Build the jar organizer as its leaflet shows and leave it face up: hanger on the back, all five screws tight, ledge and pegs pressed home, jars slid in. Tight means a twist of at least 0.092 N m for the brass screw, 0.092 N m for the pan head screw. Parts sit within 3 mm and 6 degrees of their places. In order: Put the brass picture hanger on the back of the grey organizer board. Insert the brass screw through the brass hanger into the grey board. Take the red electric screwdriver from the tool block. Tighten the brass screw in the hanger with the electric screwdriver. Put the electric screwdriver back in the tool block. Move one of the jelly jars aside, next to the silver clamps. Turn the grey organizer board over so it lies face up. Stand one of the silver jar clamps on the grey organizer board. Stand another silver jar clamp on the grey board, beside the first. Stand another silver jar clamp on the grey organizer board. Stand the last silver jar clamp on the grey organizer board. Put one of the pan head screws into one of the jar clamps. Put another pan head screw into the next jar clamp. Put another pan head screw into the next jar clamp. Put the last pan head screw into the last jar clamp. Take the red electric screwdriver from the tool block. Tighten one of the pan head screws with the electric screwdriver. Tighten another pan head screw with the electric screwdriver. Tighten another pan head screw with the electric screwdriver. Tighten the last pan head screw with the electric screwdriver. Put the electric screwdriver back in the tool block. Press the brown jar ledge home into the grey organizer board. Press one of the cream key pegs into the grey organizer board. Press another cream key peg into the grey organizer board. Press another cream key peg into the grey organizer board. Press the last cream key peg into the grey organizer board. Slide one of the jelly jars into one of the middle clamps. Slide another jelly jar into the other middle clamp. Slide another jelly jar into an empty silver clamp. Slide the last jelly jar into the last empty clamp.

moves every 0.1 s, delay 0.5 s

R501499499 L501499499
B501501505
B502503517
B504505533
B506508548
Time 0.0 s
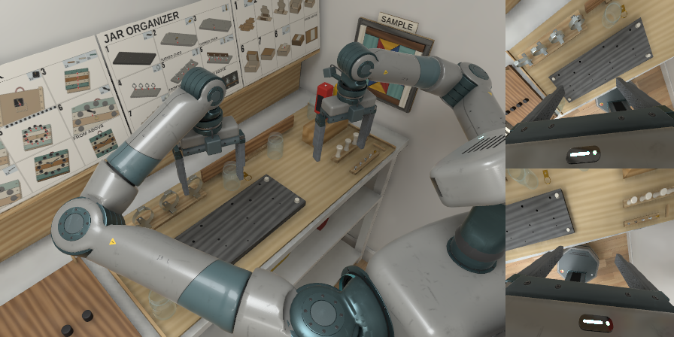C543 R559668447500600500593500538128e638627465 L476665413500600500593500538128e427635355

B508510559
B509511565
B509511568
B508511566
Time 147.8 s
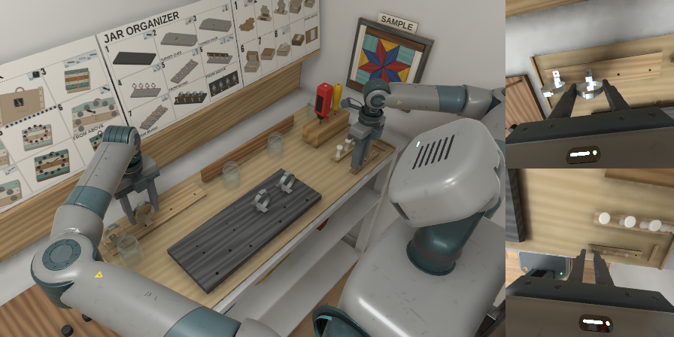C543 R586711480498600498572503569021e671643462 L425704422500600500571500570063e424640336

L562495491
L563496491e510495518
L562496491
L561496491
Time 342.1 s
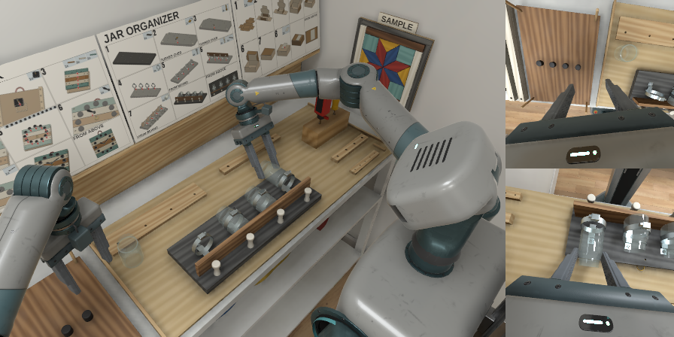C543 R513706466535587464429500430057e573633477 L414679359500600500550500586077e416630275

R506499495
R506499495
R501499500
hold
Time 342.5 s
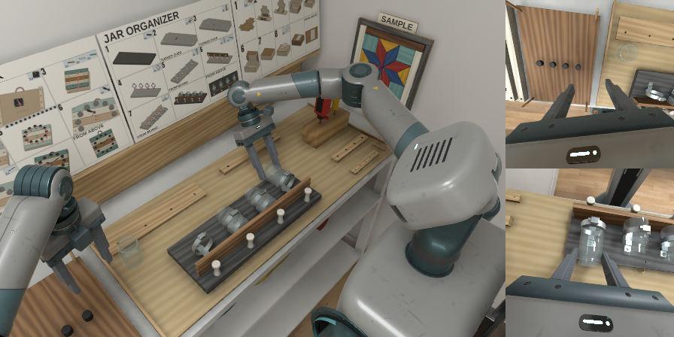C543 R515706465535587465429500429057e575633478 L414679359500600500550500586077e416630275

hold
hold
hold
hold
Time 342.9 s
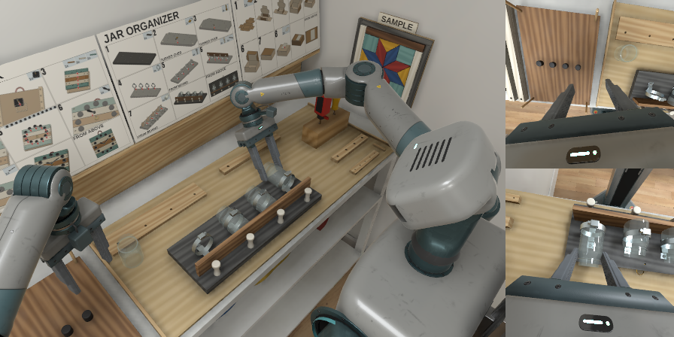C543 R516706464534588466429500429057e577632478 L414679359500600500550500586077e416630275

R498499503
R494499506
R491498509
R491497509
R494498507
hold
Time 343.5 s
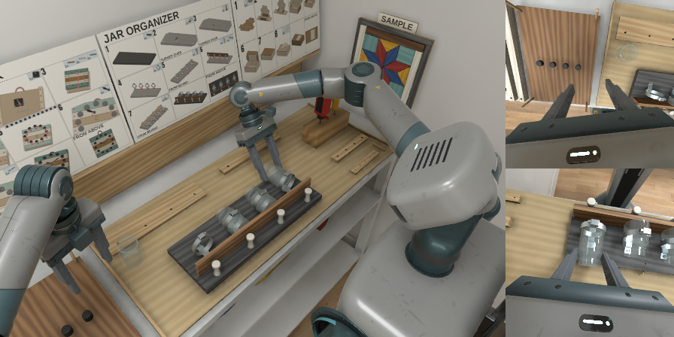C543 R515706464535587466430500429057e576633478 L414679359500600500550500586077e416630275

hold
hold
hold
hold
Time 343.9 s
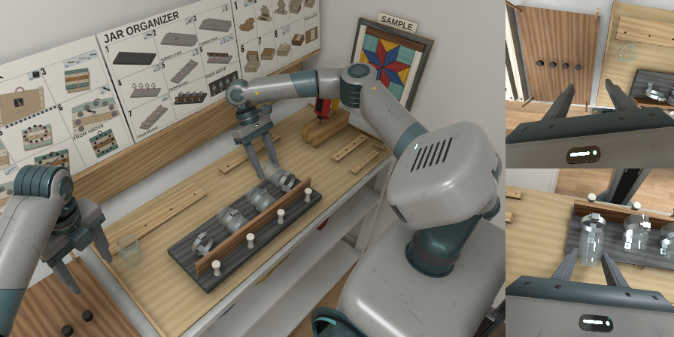C543 R512706467535587465430500429057e573633477 L414679359500600500550500586077e416630275

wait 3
R502499500
R504498498
R506498496
R506499495
R505500495
R505501495
R505500495
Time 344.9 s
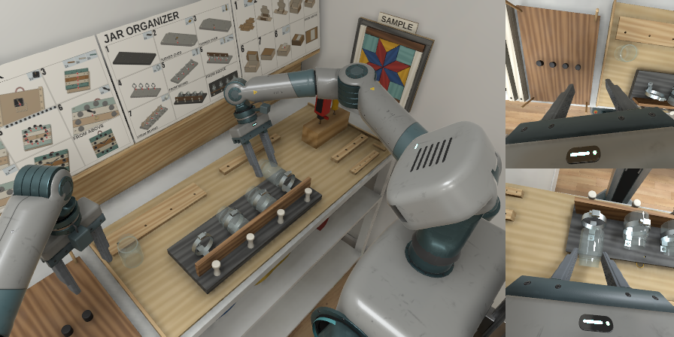C543 R512706468535587466430500429057e572633477 L414679359500600500550500586077e416630275

R506499495
R506499495
R506499495
R506499494
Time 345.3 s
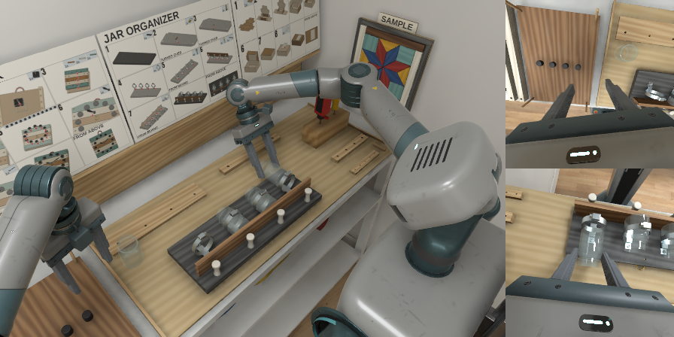C543 R513706467534587466430500429057e574633478 L414679359500600500550500586077e416630275

R506499495
R506499495
R506499495
R506499495
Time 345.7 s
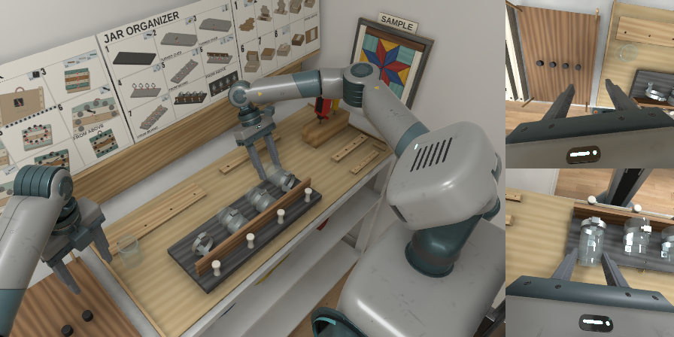C543 R515706465535587466430500429057e576633478 L414679359500600500550500586077e416630275

R506499495
R506500495
R506500495
R506500494
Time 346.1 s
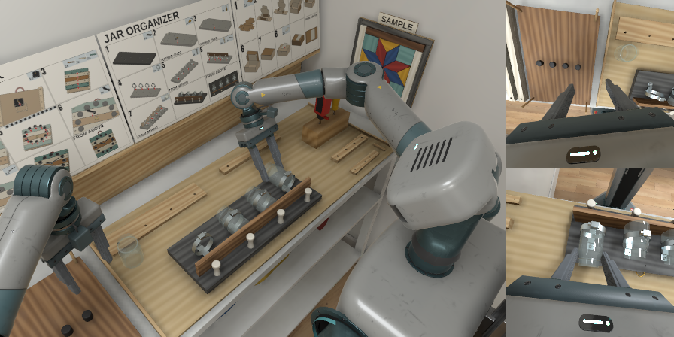C543 R517706463535587466430500429057e577633479 L414679359500600500550500586077e416630275

R506500495
R506500495
R506500495
R506500495
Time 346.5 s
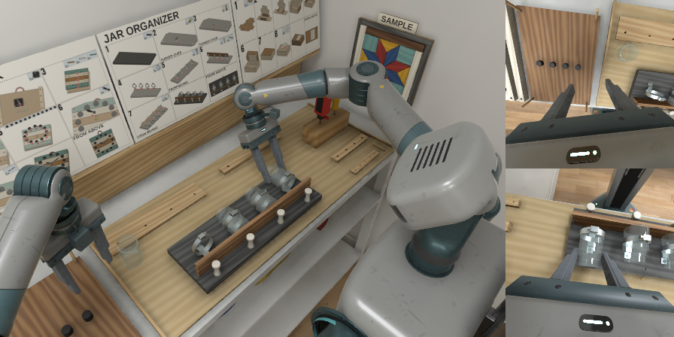C543 R518706462535587465429500429057e579633479 L414679359500600500550500586077e416630275

R506500495
R506500495
R506500495
R505500496
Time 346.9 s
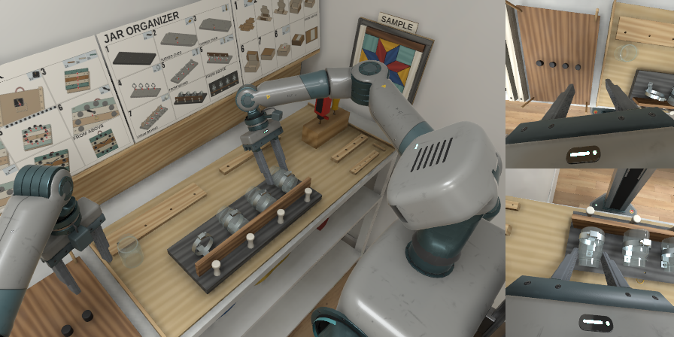C543 R520706460535587465430500429057e581633480 L414679359500600500550500586077e416630275

R504500497
hold
R501499500
hold
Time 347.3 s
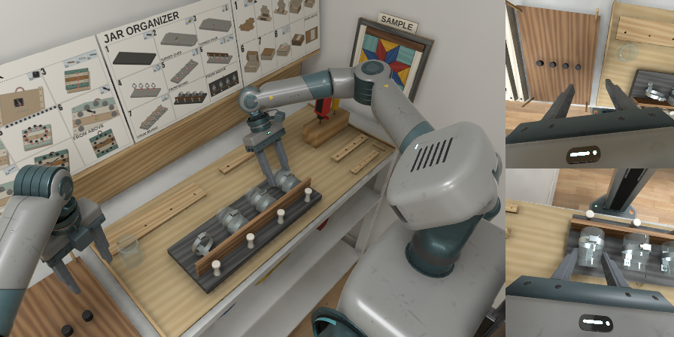C543 R522706458535587465430500429057e583633480 L414679359500600500550500586077e416630275

hold
hold
hold
hold
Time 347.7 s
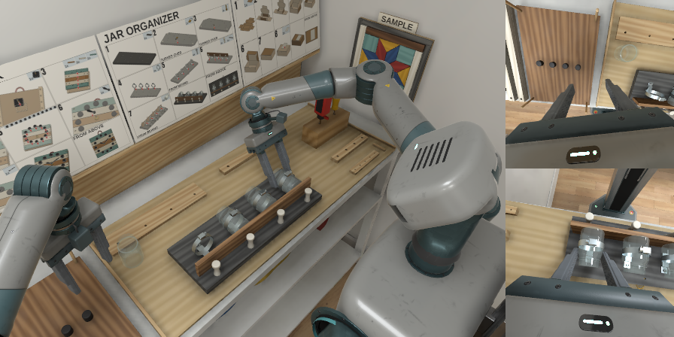C543 R523706457535587465430500429057e584633480 L414679359500600500550500586077e416630275

R501500500500500500517 L494498507
R501498500 L486496515
R499489501 L476494527
R497477503 L468493534
R495463505 L464492539
R492457503501500501500 L462492540
R479466492506499506500 L462492540e504490550
R465482479511497511500 L464492538e506491551
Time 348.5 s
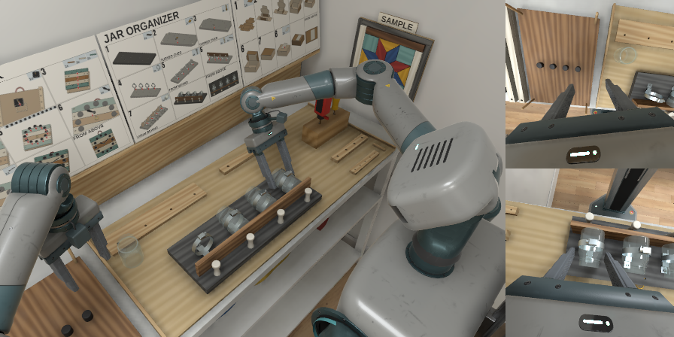C543 R523706457535587465430500429074e584633480 L412678361500600500550500586077e416630278

R454496470515496515500 L471493531e506493545
R449501467516496517500 L479495522e506495533
R447502466516496518500 L488497512e504498520
R447502466516496518500
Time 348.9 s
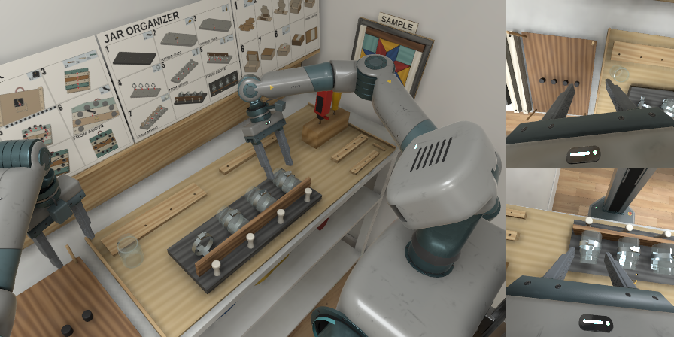C543 R521695459534587466429500429074e583627479 L399676374501600500550500586077e415628293

R446501466516496519500
R446501466515496519500
R446501466515496519500e464489481
R446501467515497519500e462489478
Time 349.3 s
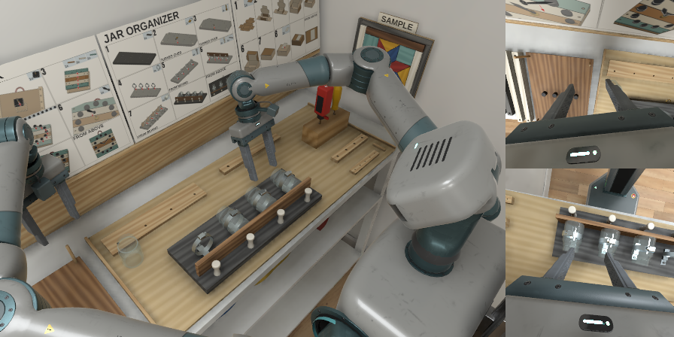C543 R506691450520596482432500426074e576621476 L387674386501600500550500586077e417625308

R447500466515496520500e461490476
R447499466514496520500
R447498466514496520500
R447498466514496520500
